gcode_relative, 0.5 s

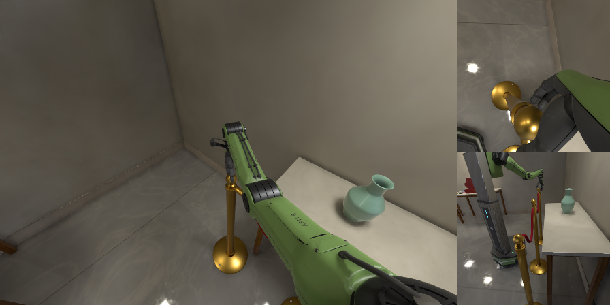R 611 -177 948, -59 9 -80, 79 -16 -60, 69, tips 14 5 124, 24 89 125, 6 88 125, -10 41 65. Base. Camera 131 -24 1547, 71 -21 -67, -28 -96 0

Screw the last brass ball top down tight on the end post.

G91 G1 X-11.2 Y0.3 Z68.7 A-0.3 B-6.5 C0.9 S68.1
M100 (thumb) 1.0 1.1 0.0
